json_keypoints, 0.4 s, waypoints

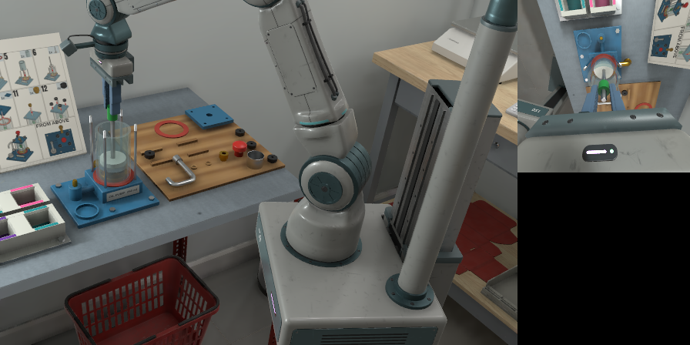R 486 -280 1077, -1 0 -100, 47 -88 0, 21. Base. Camera 406 967 1750, -17 -82 -55, -99 13 12
{"arm": {"points": [487.0, -280.0, 1196.9, 476.4, -262.2, 1077.0, 495.4, -298.2, 1076.9]}, "base": [0.0, 0.0, 0.000]}

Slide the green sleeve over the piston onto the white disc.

{"arm": {"points": [486.4, -279.3, 1153.4, 476.6, -262.8, 1033.4, 494.5, -296.5, 1033.4]}}
